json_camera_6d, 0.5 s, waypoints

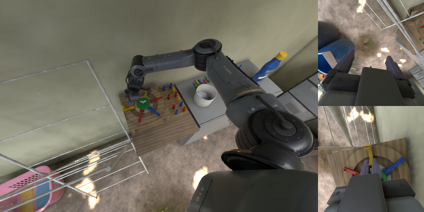R -181 -18 774, -32 56 76, -36 -82 45, 11. L -275 289 165, 0 47 88, 58 -72 39, 94. Base. Head -55 62. Camera 836, 0 -47 -88
{"right": {"position": [-0.181, -0.018, 0.774], "rotation": [-0.876, 0.127, -0.465, -0.358, -0.817, 0.452], "gripper": 0.011}, "left": {"position": [-0.275, 0.289, 0.165], "rotation": [-0.816, -0.509, 0.273, 0.578, -0.719, 0.387], "gripper": 0.094}, "base": [0.000, 0.000, 0.000], "head": [-0.956, 1.077]}

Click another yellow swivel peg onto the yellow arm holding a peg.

{"right": {"position": [-0.180, -0.017, 0.774], "rotation": [-0.877, 0.128, -0.464, -0.356, -0.821, 0.446], "gripper": 0.000}, "left": {"position": [-0.275, 0.290, 0.164], "rotation": [-0.816, -0.508, 0.275, 0.577, -0.718, 0.388], "gripper": 0.094}, "base": [0.000, 0.000, 0.001], "head": [-0.955, 1.077]}
